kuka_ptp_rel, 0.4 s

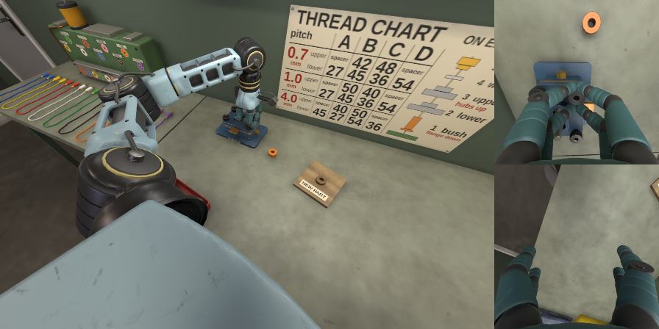R joints 168 50 -147 116 -47 87 172, 376 -250 269, -2 1 -100, 66 75 -1, 112, tips 19 -66 131, 19 66 131, -19 66 131, -19 -66 131. L joints 55 74 -49 97 -98 98 -143, 458 421 88, 0 0 -100, -95 -31 0, 0, tips 19 5 131, 19 -7 131, -19 -6 131, -19 5 131. Torso joints 682. Base. Head 47 52. Camera 105 54 514, 41 44 -79, 73 -68 0

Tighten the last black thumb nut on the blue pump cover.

R: PTP_REL {A1 -0.30, A2 -0.14, A3 0.00, A4 -0.28, A5 -0.02, A6 -0.08, A7 -0.17}
L: PTP_REL {A1 0.13, A2 -0.29, A3 -0.03, A4 -0.33, A5 -0.15, A6 0.13, A7 -8.07}
L: GRIP(11.9)
L: SET_thumb({thumb_x 0.3, thumb_y 11.3, thumb_z 2.6})
L: SET_index({index_x 0.0, index_y -14.2, index_z 4.2})
L: SET_middle({middle_x 0.0, middle_y -11.7, middle_z 3.6})
L: SET_ring({ring_x 0.0, ring_y 12.6, ring_z 3.9})
